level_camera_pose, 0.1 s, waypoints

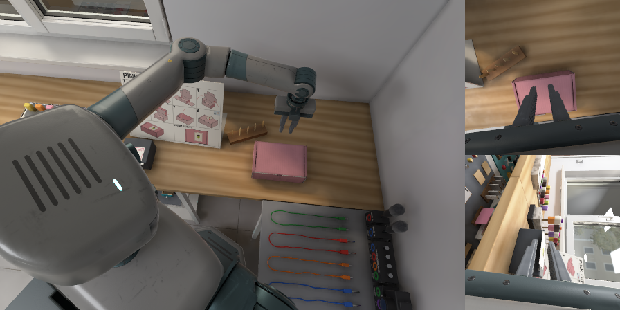R -413 978 401, -58 13 81, 2 -98 17, 24. L 205 863 520, -1 100 0, 99 1 -11, 26. Base. Camera 1056, 0 90 43, 100 0 0
R397745350442513581502402517024 L551716380499600500599501489026 B500500500

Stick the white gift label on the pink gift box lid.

R397745351443513581502402517020
